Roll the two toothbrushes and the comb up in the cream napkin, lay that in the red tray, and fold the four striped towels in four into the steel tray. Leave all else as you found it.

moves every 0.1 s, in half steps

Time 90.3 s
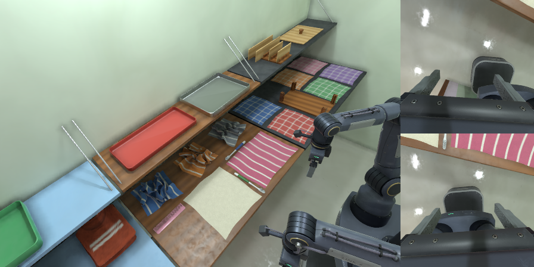C544 R596705397500600500545500589110e672653415 L546713309500600500545500589110e618654278

R503498501 L503498501
R503496501 L503496501
R502488499e500490500 L502488499e500490500
R502478499e500478500 L502478499e500478500
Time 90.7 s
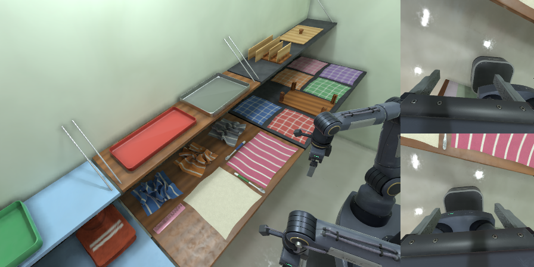C544 R596703397500600500545500589110e672652415 L546711309500600500545500589110e618654278

R502468499e500466500 L502468499e500466500
R503460501e500460500 L503460501e500460500
R503452501e500456500 L501450502e498456501
R503444501e500456500 L501442502e498456501
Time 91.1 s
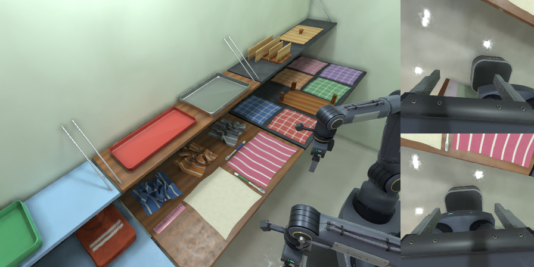C544 R596695397500600500545500589110e672644415 L546702309500600500545500589110e618646278

R502446499e500456500 L502446499e500456500
R502454499e500458500 L504454500e500458500
R502458499e500458500 L503456501e500458500
R501456502e500458500 L503454501e500458500
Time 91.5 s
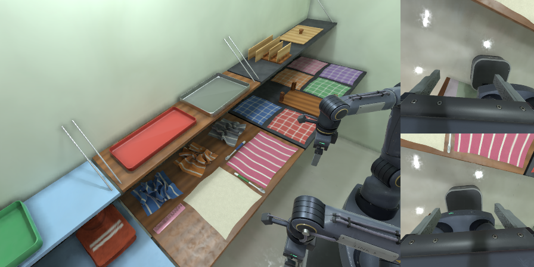C544 R596685397500600500545500589110e672635415 L546692309500600500545500589110e618637278

R501458502e500458500 L502458499e500458500
R503458501e500458500 L502460499e500458500
R502456499e500458500 L503458501e500458500
R502456499e500456500 L503456501e500456500
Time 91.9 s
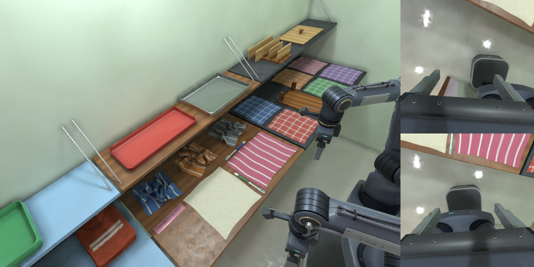C544 R596676397500600500545500589110e672627415 L547684309500600500545500589110e618628278

R502456499e500456500 L503454501e500456500
R503458501e500456500 L502456499e500456500
R503456501e500458500 L502456499e500458500
R503456501e500458500 L503456501e500458500
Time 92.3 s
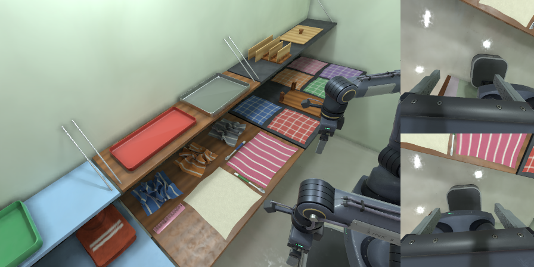C544 R596667397500600500545500589110e672618415 L546675309500600500545500589110e618619278

R503456501e500458500 L503456501e500458500
R503456501e500456500 L503456501e500456500
R502456499e500456500 L502456499e500456500
R502456499e500456500 L503456501e500456500
